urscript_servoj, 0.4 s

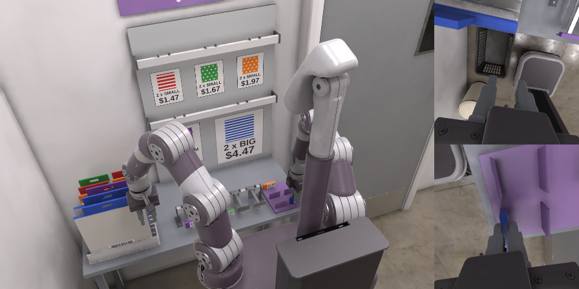R joints 11 47 23 95 0 16 -101, 437 -264 50, 0 0 -100, 100 0 0, 9. L joints 31 9 17 115 0 39 -30, 342 355 266, 0 0 -100, 0 -100 0, 30. Torso joints 670. Base. Camera -511 324 1184, 77 -21 -61, -30 -95 -6
servoj([0.1966, 0.8179, 0.3952, 1.6527, 0.0004, 0.2782, -1.7636]) # right
rq_move(230) # right
servoj([0.5325, 0.1644, 0.2912, 1.9998, -0.0067, 0.6846, -0.5284]) # left
rq_move(173) # left
set_torso([0.670])
set_base([0.000, 0.000, 0.0000])

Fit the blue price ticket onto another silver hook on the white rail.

servoj([0.1872, 0.6680, 0.3655, 1.7376, 0.0002, 0.3720, -1.7540]) # right
rq_move(235) # right
set_base([0.000, 0.000, -0.0002])
